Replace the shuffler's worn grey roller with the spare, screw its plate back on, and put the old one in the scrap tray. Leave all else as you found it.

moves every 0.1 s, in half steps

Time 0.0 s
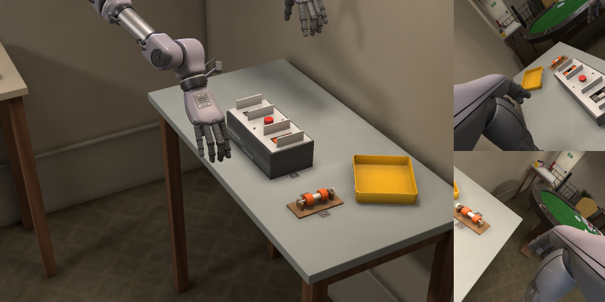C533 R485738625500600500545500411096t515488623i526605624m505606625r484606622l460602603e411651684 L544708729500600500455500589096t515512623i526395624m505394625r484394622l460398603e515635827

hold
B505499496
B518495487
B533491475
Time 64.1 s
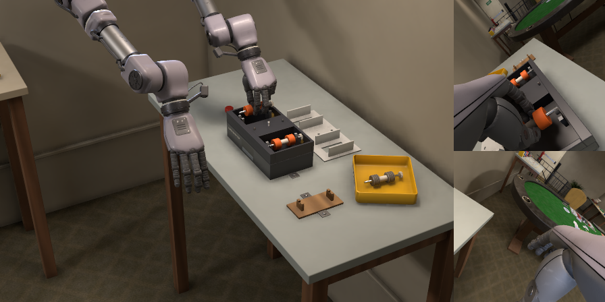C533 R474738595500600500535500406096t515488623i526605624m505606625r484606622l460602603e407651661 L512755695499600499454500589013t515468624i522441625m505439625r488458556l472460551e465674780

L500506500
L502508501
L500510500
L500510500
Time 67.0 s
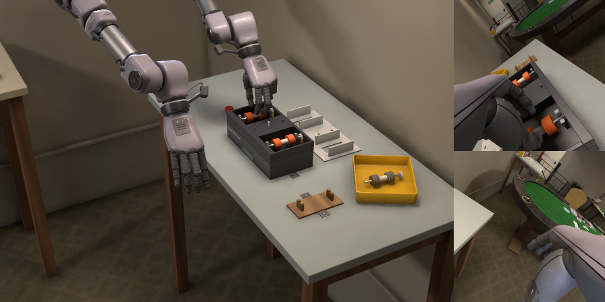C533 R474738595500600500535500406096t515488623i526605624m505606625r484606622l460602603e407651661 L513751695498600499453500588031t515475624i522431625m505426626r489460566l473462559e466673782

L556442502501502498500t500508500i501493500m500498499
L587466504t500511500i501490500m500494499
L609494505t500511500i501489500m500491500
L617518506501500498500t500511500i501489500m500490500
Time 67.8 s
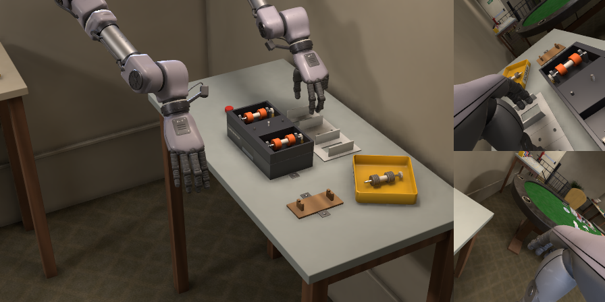C533 R474738595500600500535500406096t515488623i526605624m505606625r484606622l460602603e407651661 L550753696499600500455500589078t515499624i525407625m505407625r489460566l473462559e497669777

L553554503t500511500m500489500
L532534503t500509499i501492499m500491500
L513518501501500498500
hold
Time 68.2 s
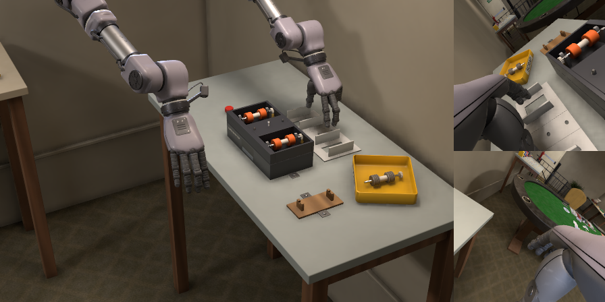C533 R474738595500600500535500406096t515488623i526605624m505606625r484606622l460602603e407651661 L558761697499600500455500589096t514512623i526395625m505395626r489460566l473462559e500670768

hold
hold
L499522502
L498544504t500494501i500505501m500501500
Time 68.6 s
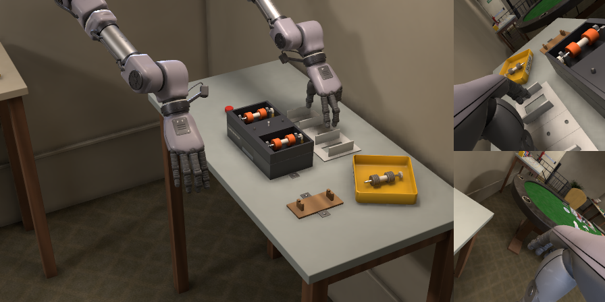C533 R474738595500600500535500406096t515488623i526605624m505606625r484606622l460602603e407651661 L558763697500600500455500590096t515512623i526395624m505394626r489460566l473462559e500670767

L499550502t500491501i499508501m500505500
L500542500t500492501m500508500
L502524501t500494500i500505500m500510500
Lt500493502i500502501m500500501
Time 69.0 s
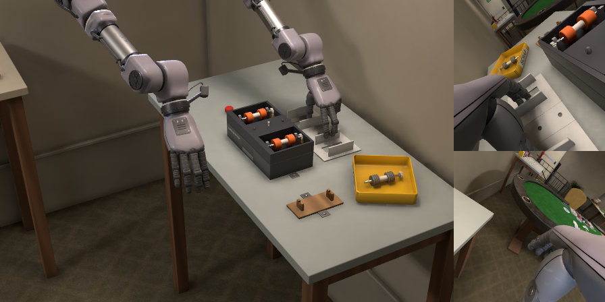C533 R474738595500600500535500406096t515488623i526605624m505606625r484606622l460602603e407651661 L558771697500600500455500589089t515505624i525401625m505401625r489460566l473462559e500672760

L499504502t501489502i500504501m500499500r500500498l500500498
Lt501485501i499508501m500503500r500500497
Li499510501m500506500l500500497
L498496499t500485501m500507500r500500497
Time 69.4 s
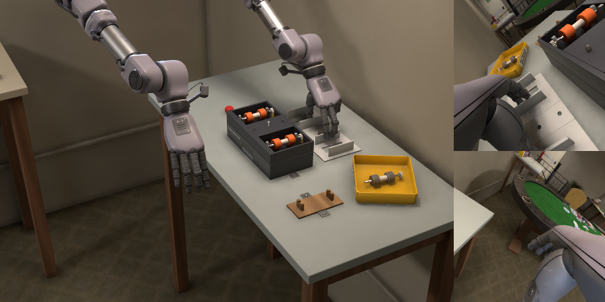C533 R474738595500600500535500406096t515488623i526605624m505606625r484606622l460602603e407651661 L558771697500600500455500589088t515503624i525401625m505400625r489460563l473462557e500672759

L498474499t500484502i499511502r500500497l500500498
L498444499t501483502l500500498
L490408493t502481501m500507500r500499497l500500498
L473386486t502480501i499512501m500508500l500499498
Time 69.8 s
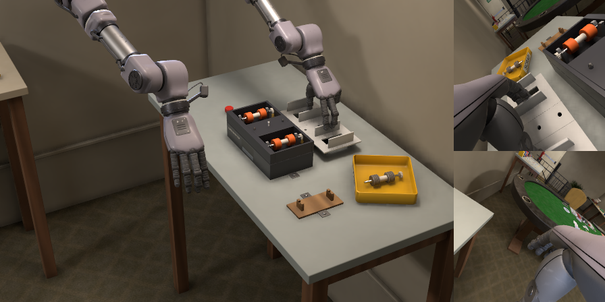C533 R474738595500600500535500406096t515488623i526605624m505606625r484606622l460602603e407651661 L557761697500600500455500589087t514503624i525401625m505400625r489459560l473462554e499670768

L445386470t502479501i499513502m500509500r500499498l500499498
L420402458t502478501r500499498
L397430446t502476501i499514502m500510500l500499498
L386456441
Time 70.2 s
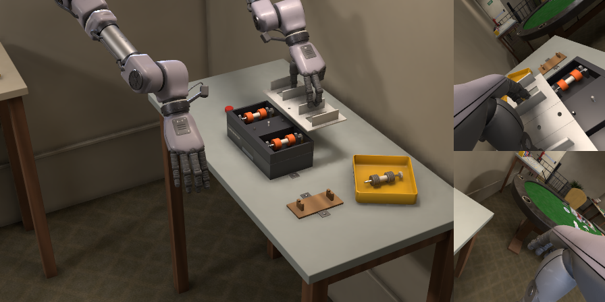C533 R474738595500600500535500406096t515488623i526605624m505606625r484606622l460602603e407651661 L542741689500600500455500589087t514503624i525401625m505401625r488458557l472461552e493669779

L389486440
L400510444r500499499
L429532463500500500500
L462542482
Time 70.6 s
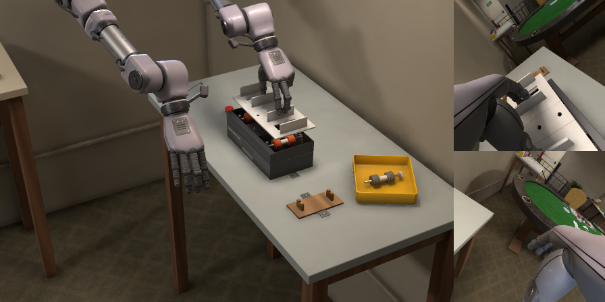C533 R474738595500600500535500406096t515488623i526605624m505606625r484606622l460602603e407651661 L522742679500600500455500589087t514503624i525401625m505401625r488457556l472460551e473677770

L491528496
L500510500
hold
L500500500
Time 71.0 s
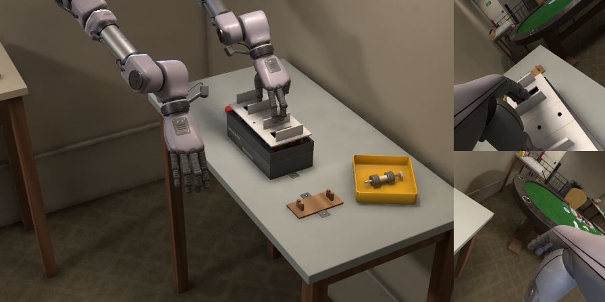C533 R474738595500600500535500406096t515488623i526605624m505606625r484606622l460602603e407651661 L521746678500600500455500589087t514503624i525401625m505401625r488457556l472460551e471678768

hold
L503500499499498502500
L503502499498496504500
L503506499
L500508500
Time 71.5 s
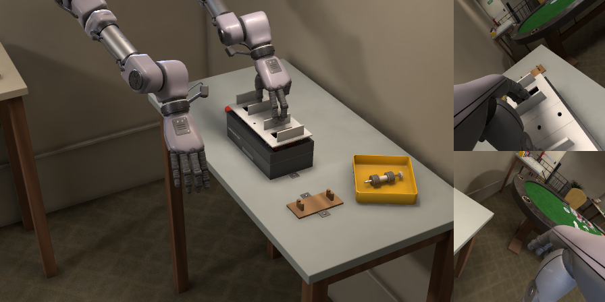C533 R474738595500600500535500406096t515488623i526605624m505606625r484606622l460602603e407651661 L521747678499600500453500589087t514503624i525401625m505401625r488457556l472460551e472678768

L500510500
L500510500
L500510500
L500510500
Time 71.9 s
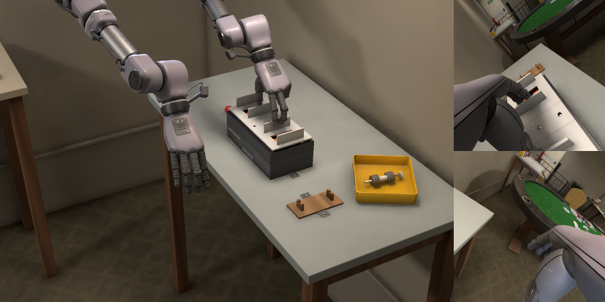C533 R474738595500600500535500406096t515488623i526605624m505606625r484606622l460602603e407651661 L521749678499600500454500589087t514503624i525401625m505401625r488457556l472460551e472678767

L500510500
L500510500t502482501i499511501m500508500
Lt501494501i500504501m500503500
L500502500t500501500i500499500m500499500
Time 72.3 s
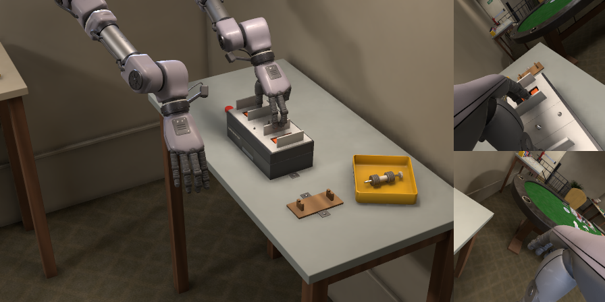C533 R474738595500600500535500406096t515488623i526605624m505606625r484606622l460602603e407651661 L521751678499600500454500589089t515504624i525400625m505400625r488457556l472460551e471678766

hold
Li500499500m500499500
Lt500500501i500499500m500499500
Lt500502500i500497500m500497500
Lt500507498i500495499m500495500r500501503l500501502
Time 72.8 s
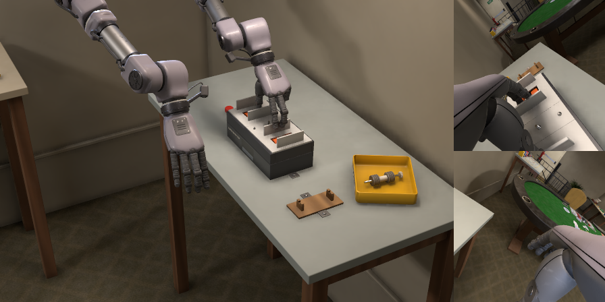C533 R474738595500600500535500406096t515488623i526605624m505606625r484606622l460602603e407651661 L521751678499600500454500589095t514507624i526397625m505397625r488457556l472460551e471678766

Lr500501505l500501504
Lt501505499r500501505l500501504
L500496500r500501505l500501505
L500480500r500501504l500501504
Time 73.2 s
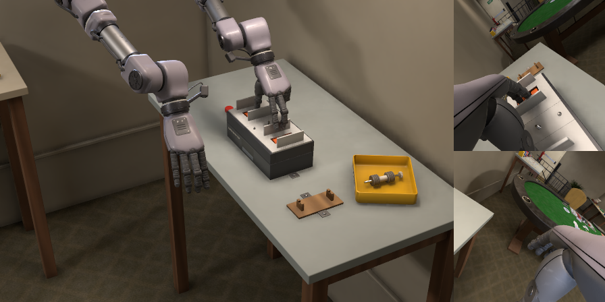C533 R474738595500600500535500406096t515488623i526605624m505606625r484606622l460602603e407651661 L521750678499600500454500589096t515513623i526394624m505394625r489459563l473462557e471678767

L500466500t500499500r500502504l500501503
L500460500501500498500
L500466500l500500501
L500480500
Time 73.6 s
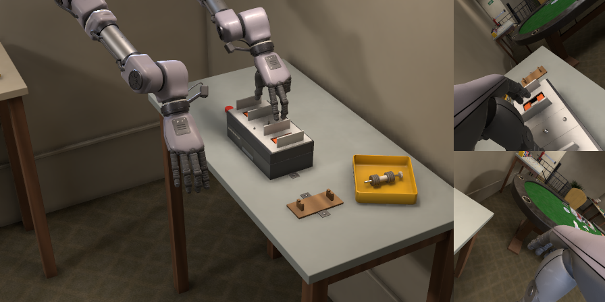C533 R474738595500600500535500406096t515488623i526605624m505606625r484606622l460602603e407651661 L521743678500600500454500589096t515512623i526394624m505394625r489460566l473462559e472677769

hold
hold
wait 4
Lm500512500
Li500501500m500538491
